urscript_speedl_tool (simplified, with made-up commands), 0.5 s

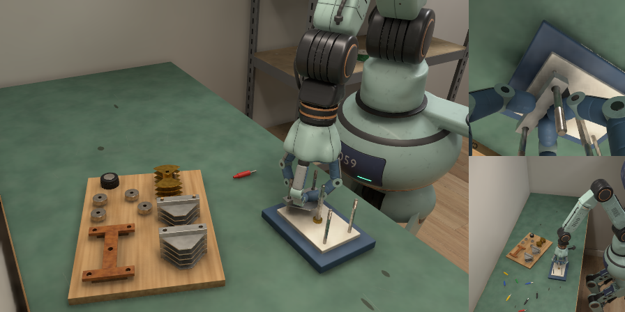R 137 452 610, -3 100 -9, 54 -6 -84, 10, tips 0 -20 132, 5 6 132, -9 7 130. Base. Camera 497, 2 52 86, 100 -3 0

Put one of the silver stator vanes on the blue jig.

speedl(in_tool([0.001, -0.002, 0.024, 0.00, 0.00, 0.00]), a=5)
rq_move(255)
set_thumb([0.000, 0.000, 0.000])
set_index([0.000, 0.000, 0.000])
set_middle([0.000, 0.000, 0.000])
set_base([0.000, 0.000, 0.000])
